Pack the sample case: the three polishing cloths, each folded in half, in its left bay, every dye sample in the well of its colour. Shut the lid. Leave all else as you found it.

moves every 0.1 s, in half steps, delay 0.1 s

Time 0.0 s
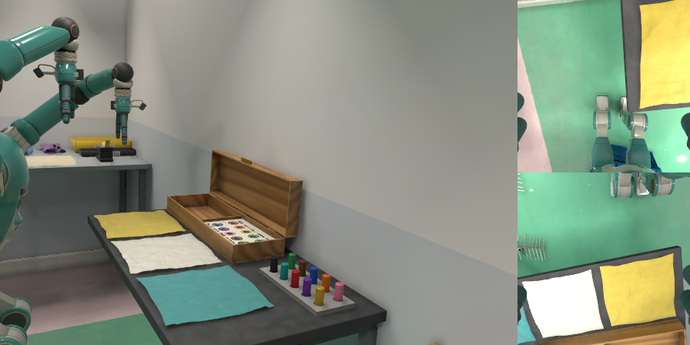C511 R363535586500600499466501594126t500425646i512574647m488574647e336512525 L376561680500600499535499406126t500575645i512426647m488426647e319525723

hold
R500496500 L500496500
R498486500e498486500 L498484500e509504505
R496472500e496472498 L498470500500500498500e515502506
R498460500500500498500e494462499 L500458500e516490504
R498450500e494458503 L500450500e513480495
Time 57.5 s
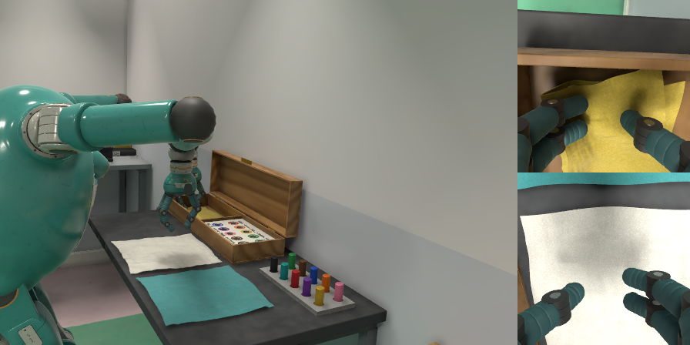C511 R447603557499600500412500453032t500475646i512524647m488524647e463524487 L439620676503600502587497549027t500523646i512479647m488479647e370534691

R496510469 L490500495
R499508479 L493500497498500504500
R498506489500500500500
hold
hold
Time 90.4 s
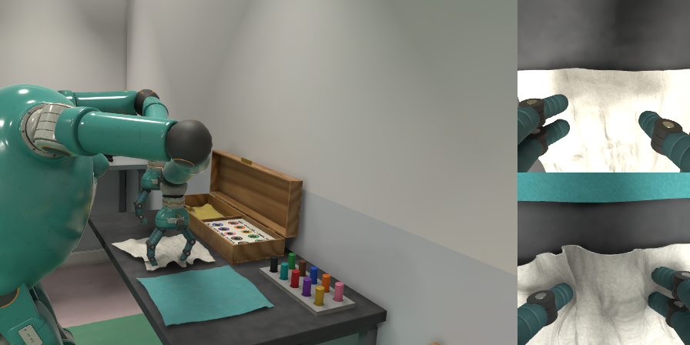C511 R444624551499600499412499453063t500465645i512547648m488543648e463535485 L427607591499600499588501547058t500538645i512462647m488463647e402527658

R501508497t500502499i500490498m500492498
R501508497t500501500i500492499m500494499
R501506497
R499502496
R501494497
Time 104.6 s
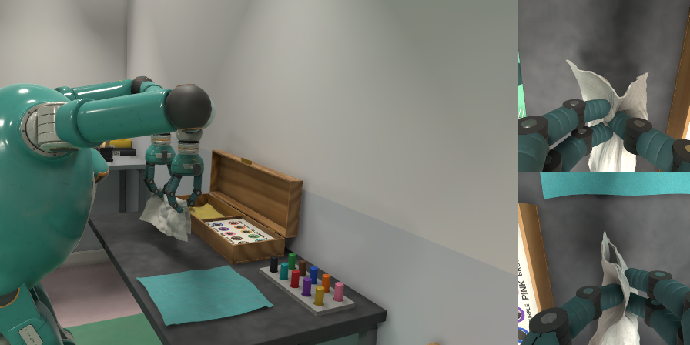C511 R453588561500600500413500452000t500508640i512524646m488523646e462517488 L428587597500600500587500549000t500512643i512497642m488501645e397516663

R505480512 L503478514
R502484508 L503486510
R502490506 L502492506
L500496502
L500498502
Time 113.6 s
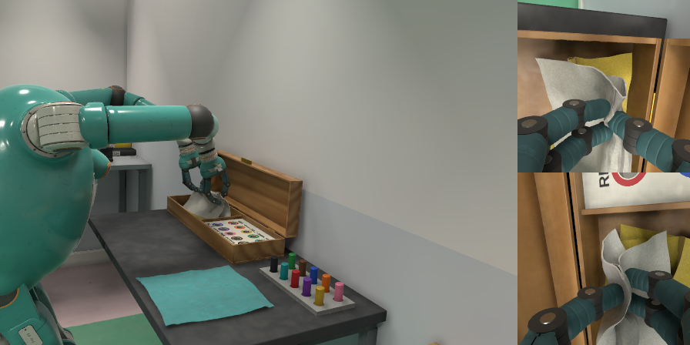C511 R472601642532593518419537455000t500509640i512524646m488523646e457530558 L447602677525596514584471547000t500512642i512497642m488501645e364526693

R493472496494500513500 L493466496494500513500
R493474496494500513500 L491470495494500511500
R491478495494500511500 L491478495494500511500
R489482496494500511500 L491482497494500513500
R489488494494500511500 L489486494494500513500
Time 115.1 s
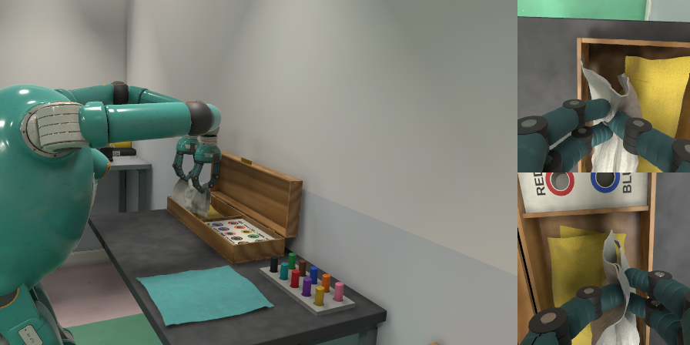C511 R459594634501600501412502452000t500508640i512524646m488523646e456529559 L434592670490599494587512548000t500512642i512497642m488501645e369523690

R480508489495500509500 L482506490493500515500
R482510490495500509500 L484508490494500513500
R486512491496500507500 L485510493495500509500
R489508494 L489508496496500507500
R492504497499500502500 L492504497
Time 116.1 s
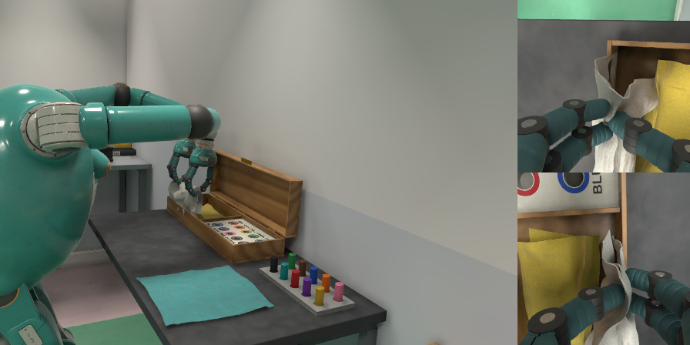C511 R454596632494600497413493452000t500509640i512525646m488523646e457531559 L429594667479597488585524547000t500512642i512497642m488501645e370524690

hold
hold
hold
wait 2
R497496497 L497498497501500498500
R491492495 L491494495501500496500
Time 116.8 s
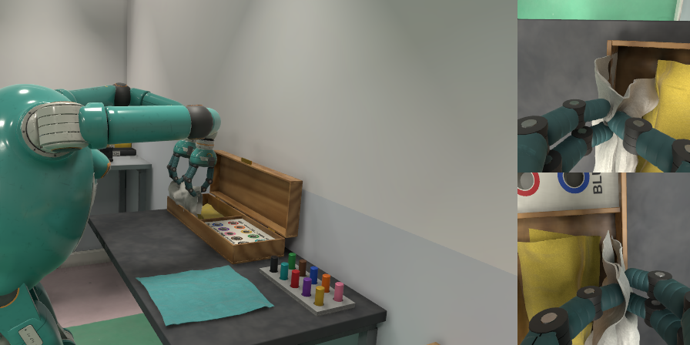C511 R454596631494600497413493452000t500509640i512524646m488523646e457531559 L429594667479597489585524547000t500512642i512497642m488501645e370524690

R486486491 L482488490504500495500
R479482488 L475484487505500491500
R472480484 L468482483506500489500
R467480480e506478487 L464482481506500487500
R467484480 L463486479506500487500
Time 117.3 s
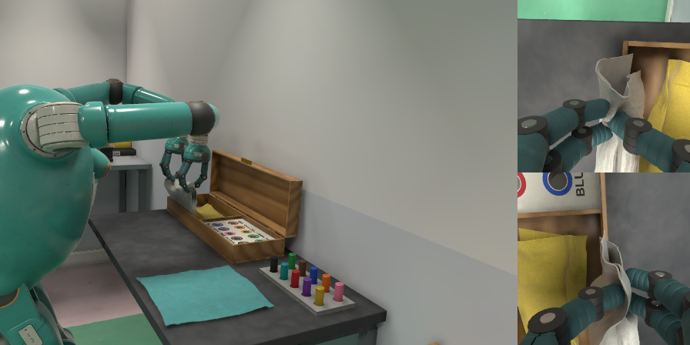C511 R447592628494600497412494452000t500509640i512525646m488523646e458527556 L422591663488599494587514548000t500512642i512497642m488501645e361519693

R465488480 L461490478506500487500
R463494479501500498500 L458496480506500489500
R463496479501500496500 L458498480503500492500
R461498478501500496500 L461500478502500494500
R463500479501500496500 L461500478503500497500
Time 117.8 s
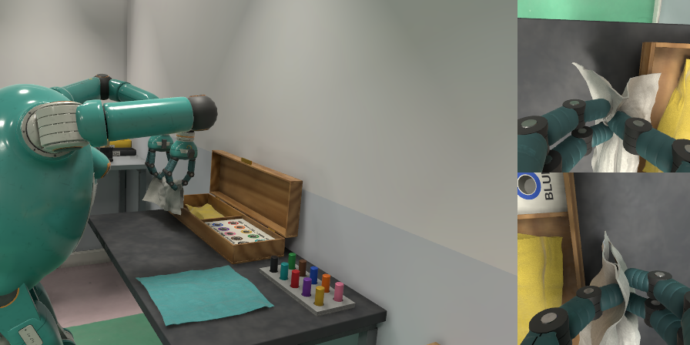C511 R437590622497600498412496452000t500508640i512524646m488523646e460524552 L412589658497600498587503548000t500512642i512497642m488501645e351517696

R467500480502500494500 L464500481503500497500
R472500484 L472500484501500496500
R479500488501500498500 L479502488e485490501
R485500493 L485502493501500498500
R495502496501500498500 L494502498
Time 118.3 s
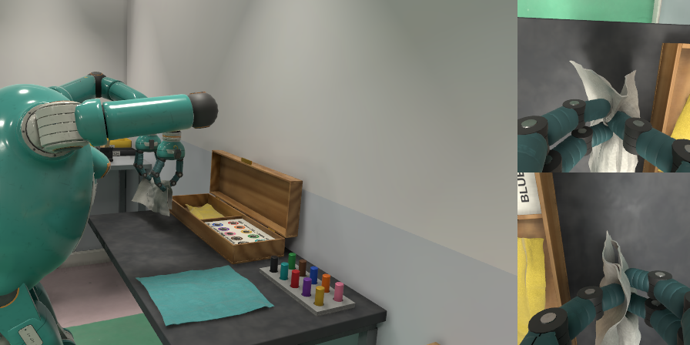C511 R430590619500600500412500452000t500509640i512524646m488523646e460522551 L405589654500600500587500548000t500512642i512497642m488501646e346515696

R502506501 L502506501
R507512504503500499500 L506512502500500500500
R509516505 L509516505501500498500
R511518506501500496500 L511520506501500496500
R512520508 L513522506
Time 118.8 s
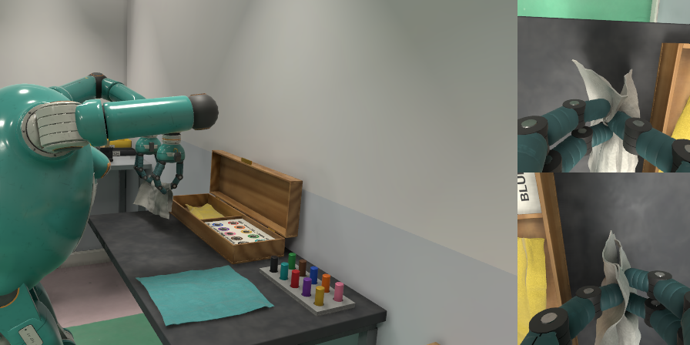C511 R432593620502600501412502452000t500508640i512524646m488523646e460524551 L406593655502600501587498548000t500512642i512497642m488501646e347517697

R512522508501500496500 L515522507503500497500
R514520509503500497500 L516520510
R516518510503500497500 L516518510501500496500
R518518510501500496500 L516518510
R518518510501498496500 L520518511501500496500
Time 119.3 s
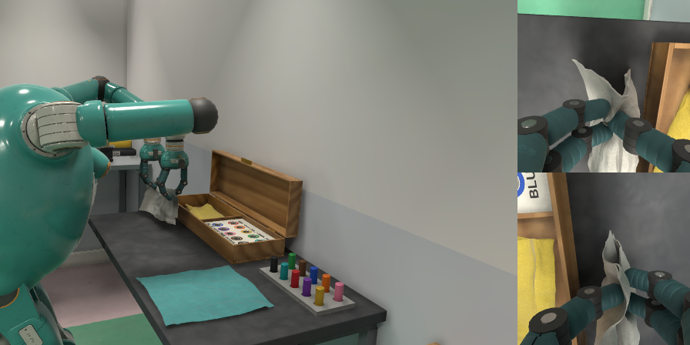C511 R436598622505600503412506452000t500509640i512524646m488523646e460527552 L411598657504600502587495548000t500512642i512497642m488501646e349520697

R520518511503500497500 L521518512
R521516512503500497500 L520516509501500498500
R521514512501500496500 L520516509501500496500
R520514511501500496500 L521514512
R520514511 L521514513503500497500
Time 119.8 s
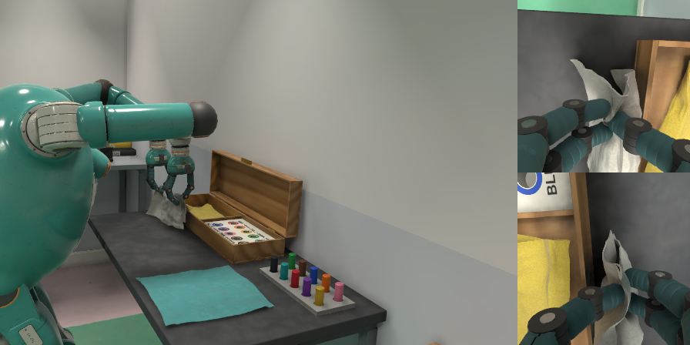C511 R442603625508600504413509452000t500508640i512524646m488523646e460529553 L416603660507600503587493548000t500512642i512497642m488501646e352523697

R521512512503500497500 L521512512
R521510512503500497500 L521512512501500496500
R521508512504500495500 L521510512501500496500
R521508513502500494500 L523508512501500496500
R523506514502500494500 L523508512502500494500
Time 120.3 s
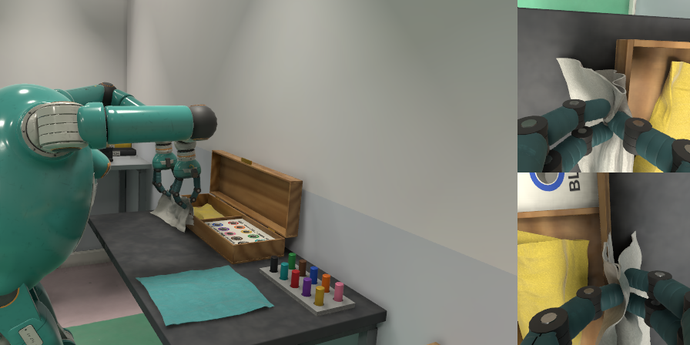C511 R448605628512599506413514452000t500508640i512524646m488523646e459531554 L422606663509599505587489548000t500512642i512497642m488501646e355525696

R523506512504500495500 L523508512504500495500
R523508512504500495500 L523508512504500495500e515500494
R523508512504500495500 L523508512
R521508512504500495500 L523510512501500496500
R521510512502500494500 L521512512502500494500
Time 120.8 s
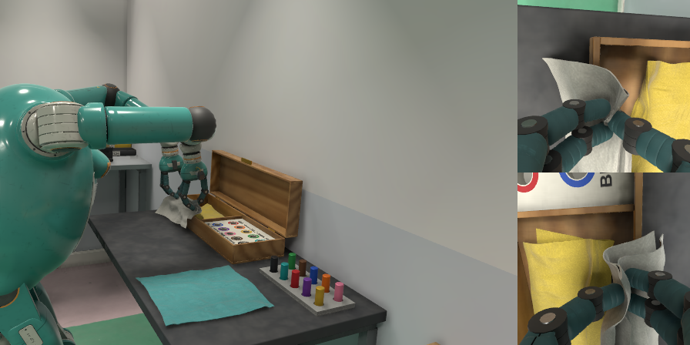C511 R454607632516598509414519452000t500509640i512525646m488523646e459532555 L429608667513599507587485548000t500512642i512497642m488501646e359526695

R521512512502500494500 L521512512
R520514511504500495500 L520514511504500495500
R520516511504500495500 L520516511
R520514511504500495500 L520516511501500496500
R520516511502500494500 L520516511502500494500
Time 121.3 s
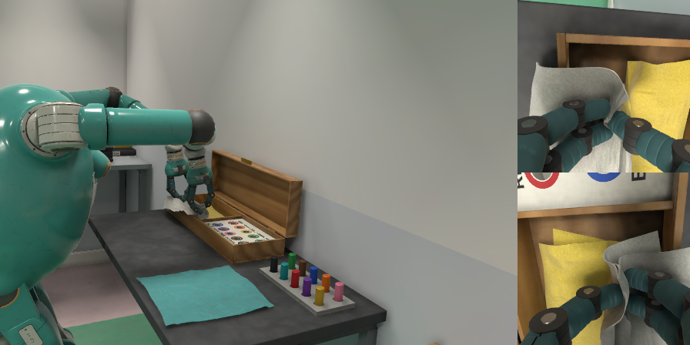C511 R460611635521597512415524453000t500508641i512524646m488522646e458535557 L434612670517598510586480547000t500512642i512497642m488501646e361529694

R520516511502500494500 L520516509502500494500
R519516513504500495500 L520516511502500494500
R521514512504502493500 L520516511504500495500
R520514511504500493500 L520516511504500495500i500508496
R520512511504500493500 L521514512504500493500
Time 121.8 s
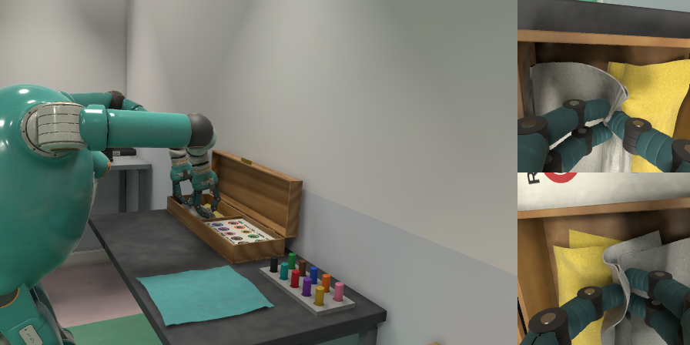C511 R465615638526595515417530454000t500508640i512524646m488523646e457538558 L440616673522597512585475547000t500512642i512497642m488501646e364532694

R521512512504500493500 L521512512503500492500
R521510512505500491500 L521510512503500492500
R521506512505500491500 L523508512504500493500
R521504512504500493500 L523506512504500495500
R521502512502500494500 L520504509502500494500
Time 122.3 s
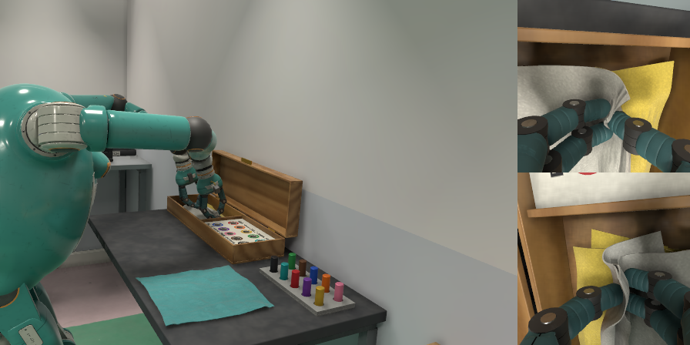C511 R471617641533593519419538455000t500508641i512524646m488522646e456540560 L446619676527595515583469546000t500512642i512497642m488501646e366535693

R516502510502500494500 L518502510502500494500
R512500508 L512502508
R507502504503500497500 L509502505501500498500
R504502501
hold
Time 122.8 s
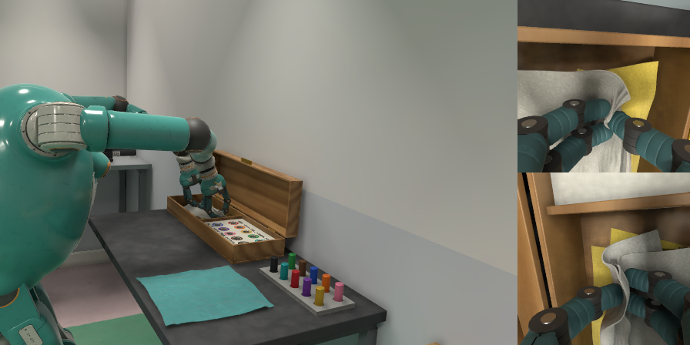C511 R474618643536591520420541456000t500508641i512524646m488523646e455540560 L449619678530594516582466545000t500512642i512497642m488501646e367536692

hold
hold
R500496500 L498496499e503490499
R498494499 L496492499
R496488499 L495488496501500498500
R495486496 L491486495
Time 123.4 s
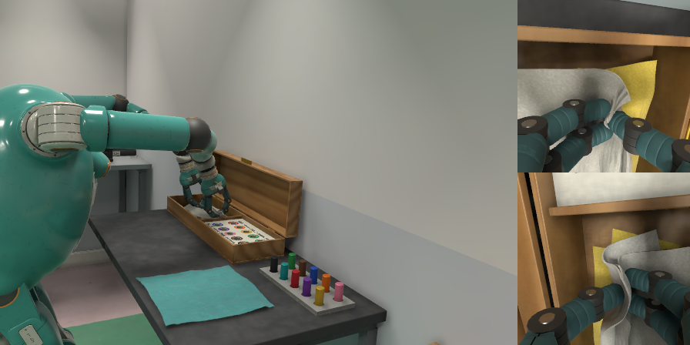C511 R474617643536591520420541456000t500508640i512524646m488522646e456539560 L449618678530594516582466545000t500512642i512497642m488501646e366534692

R493482496 L489478494503500499500
R493478496 L489474494
R492476497 L489474494501500498500
R494476498 L489474496
R494478498 L491474497501500498500
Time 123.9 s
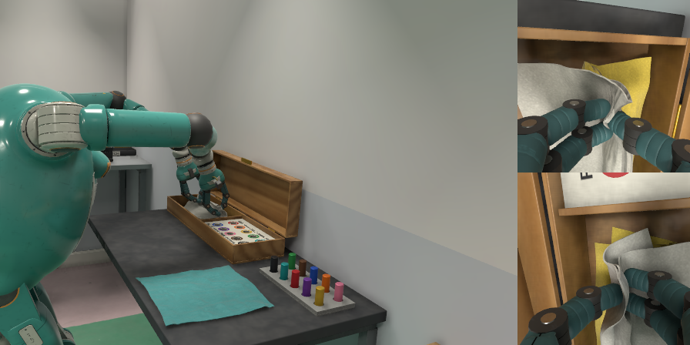C511 R472611642536591520420541456000t500508641i512524646m488522646e457536559 L446612676532593517582464545000t500512642i512497642m488501646e363530694

R497478497 L495474496
R499476497 L496472499503500499500
R500474500 L497470497503500497500
R500472500 L496468499501500496500
R500472500 L496468499501500496500
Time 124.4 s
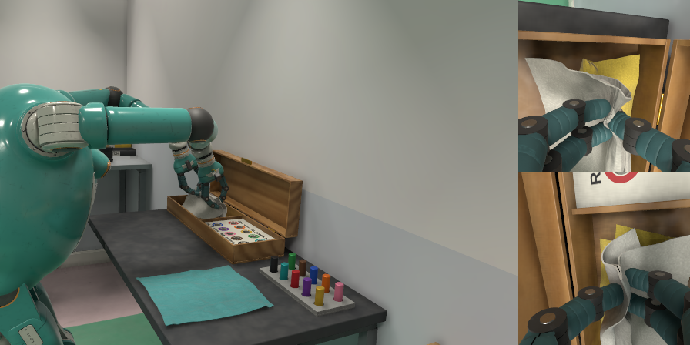C511 R472605642536591520420541456000t500509640i512524646m488523646e457532558 L444604675534592519581461544000t500512642i512497642m488501646e360527695

R500472500 L498468499501500496500
R500474500 L498468499501500496500
R500476500e499480502 L498470499503500497500
R500480500 L498474499503500497500e494482500
R502486501 L500482500502500494500
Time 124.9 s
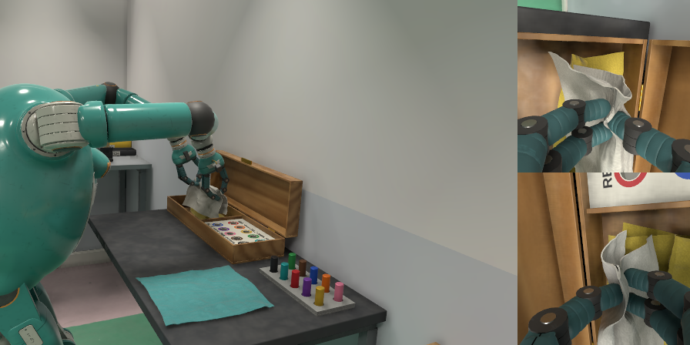C511 R472598642536591520420541456000t500508641i512524646m488522646e458527557 L444596675537591521579458544000t500512642i512497642m488501646e358523695

R505490504 L506486502503500492500
R511496506 L511492506504500493500
R514498509 L516494510504500493500
R515500507 L516496510504500495500
R509500505 L511500506501500496500
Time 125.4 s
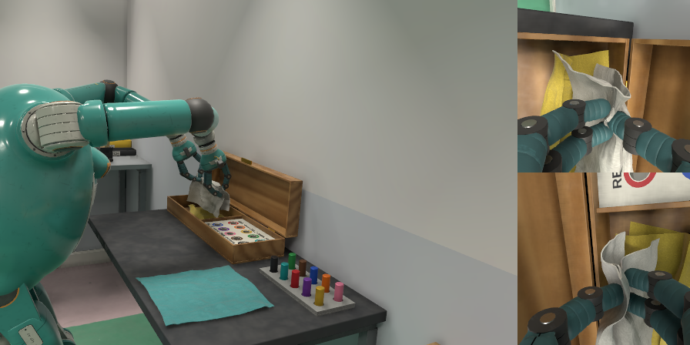C511 R474596643536591520420541456000t500509640i512524646m488523646e457527558 L446593677543587523577451542000t500512642i512497642m488501646e357522695

L506500502501500496500
hold
R500500500
hold
hold
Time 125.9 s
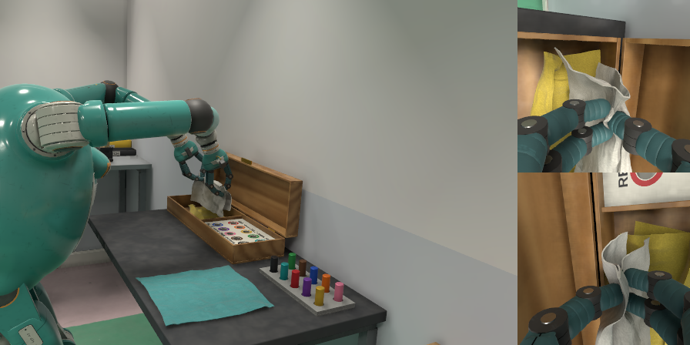C511 R475596643536591520420541456000t500508641i512524646m488522646e457527558 L447593677544586524576450542000t500512642i512497642m488501646e357523695

hold
hold
hold
hold
hold
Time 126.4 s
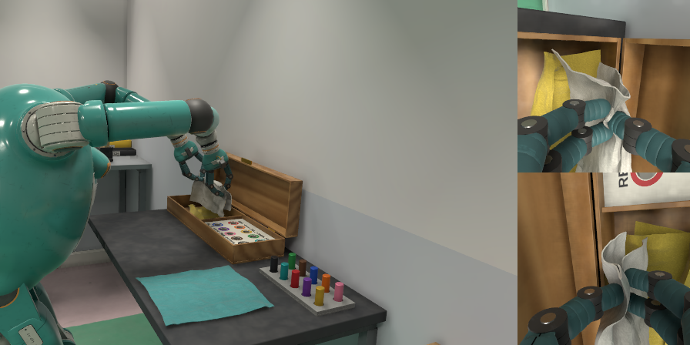C511 R475596643536591520420541456000t500508640i512524646m488523646e457527558 L447593677544586524576450542000t500512642i512497642m488501646e357523695

hold
hold
hold
hold
hold
